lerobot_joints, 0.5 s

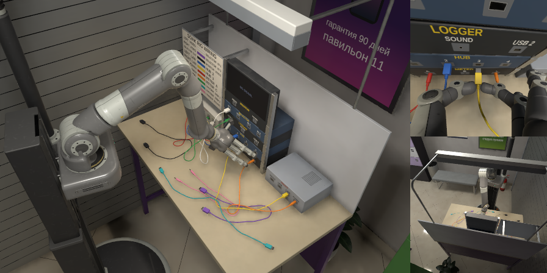R joints -1 57 13 110 30 -40 72, 716 112 101, 70 4 -71, 14 -99 8, 7, tips 0 -17 158, 30 107 170, 0 14 160, -30 96 176. Torso joints 953. Camera 146 -994 1338, 25 68 -69, 94 -35 0
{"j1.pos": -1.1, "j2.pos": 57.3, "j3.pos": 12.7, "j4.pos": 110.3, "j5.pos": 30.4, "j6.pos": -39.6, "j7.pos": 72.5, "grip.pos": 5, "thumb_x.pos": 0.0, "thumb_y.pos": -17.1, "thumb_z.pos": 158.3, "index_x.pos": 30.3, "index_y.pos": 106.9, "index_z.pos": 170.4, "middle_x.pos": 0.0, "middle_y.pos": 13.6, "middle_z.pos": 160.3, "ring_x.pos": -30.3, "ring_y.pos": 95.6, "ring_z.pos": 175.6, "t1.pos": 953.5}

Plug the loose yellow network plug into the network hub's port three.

{"j1.pos": 2.9, "j2.pos": 56.9, "j3.pos": 14.6, "j4.pos": 108.2, "j5.pos": 23.2, "j6.pos": -31.3, "j7.pos": 71.2, "grip.pos": 0, "thumb_x.pos": 0.0, "thumb_y.pos": -13.0, "thumb_z.pos": 156.2, "index_x.pos": 30.3, "index_y.pos": 95.2, "index_z.pos": 175.8, "middle_x.pos": 0.0, "middle_y.pos": 7.6, "middle_z.pos": 157.3, "ring_x.pos": -30.3, "ring_y.pos": 94.8, "ring_z.pos": 176.4, "t1.pos": 953.5}
